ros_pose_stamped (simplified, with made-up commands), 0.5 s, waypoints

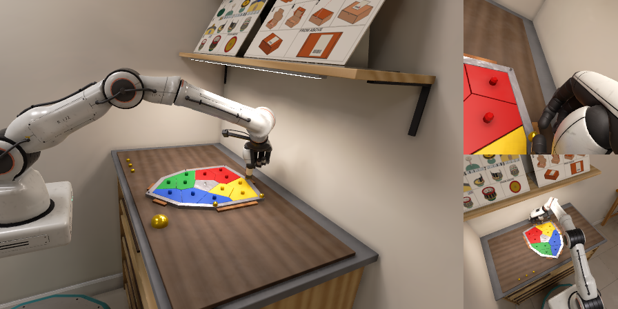R 811 -30 41, 3 3 -100, 55 83 4, 2, tips 24 50 155, 26 83 157, 9 61 105, -14 57 94, -30 56 84. Base. Camera 254 -886 482, 46 83 -33, 89 -45 9
pose: {position: {x: 0.8109, y: -0.0301, z: 0.0411}, orientation: {x: 0.287, y: 0.958, z: 0.019, w: 0.008}}
gripper: {position: 0.0016}
thumb: {thumb_x: 0.0243, thumb_y: 0.0495, thumb_z: 0.1547}
index: {index_x: 0.0256, index_y: 0.0835, index_z: 0.1574}
middle: {middle_x: 0.0090, middle_y: 0.0613, middle_z: 0.1051}
ring: {ring_x: -0.0141, ring_y: 0.0570, ring_z: 0.0937}
little: {little_x: -0.0300, little_y: 0.0558, little_z: 0.0842}
base: {forward: 0.0000, left: 0.0000, turn_left: 0.000}

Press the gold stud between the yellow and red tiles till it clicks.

pose: {position: {x: 0.8103, y: -0.0300, z: 0.0384}, orientation: {x: 0.287, y: 0.958, z: 0.019, w: 0.008}}
gripper: {position: 0.0000}
thumb: {thumb_x: 0.0243, thumb_y: 0.0559, thumb_z: 0.1548}
index: {index_x: 0.0262, index_y: 0.0734, index_z: 0.1569}
middle: {middle_x: 0.0089, middle_y: 0.0618, middle_z: 0.1049}
ring: {ring_x: -0.0142, ring_y: 0.0571, ring_z: 0.0931}
little: {little_x: -0.0303, little_y: 0.0559, little_z: 0.0837}
base: {forward: -0.0001, left: 0.0000, turn_left: 0.000}
